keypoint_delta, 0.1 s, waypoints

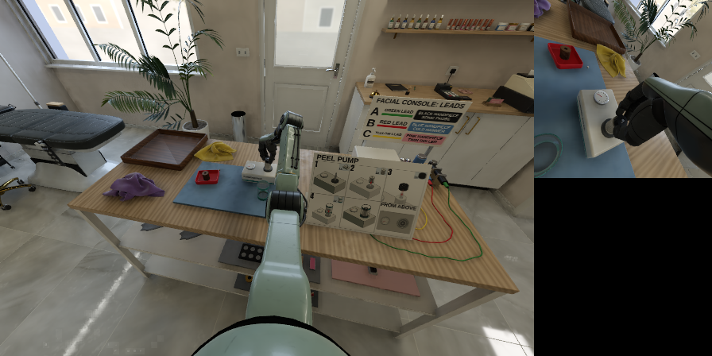R 5 550 760, 0 100 0, -56 0 83, 20, tips 20 37 148, 31 75 150, 8 77 149, -13 49 75. Camera 691, 0 66 75, 100 0 0

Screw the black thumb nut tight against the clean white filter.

R499500500484499508518499491t501514496i499494498m499493497r500501496
